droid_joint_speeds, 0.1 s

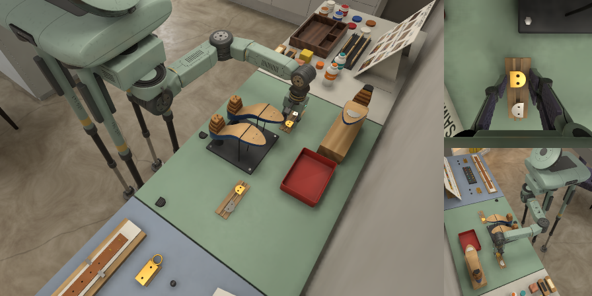R joints -87 95 87 93 85 93 84, 641 352 830, 0 0 -100, -100 1 0, 42. Torso joints 605. Base. Camera 856 -452 1732, -34 47 -82, 82 58 0

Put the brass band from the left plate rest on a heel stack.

[0.00, 0.00, 0.00, 0.00, 0.00, 0.00, 0.00, 0.81, 0.000, 0.000, 0.000, 0.00]
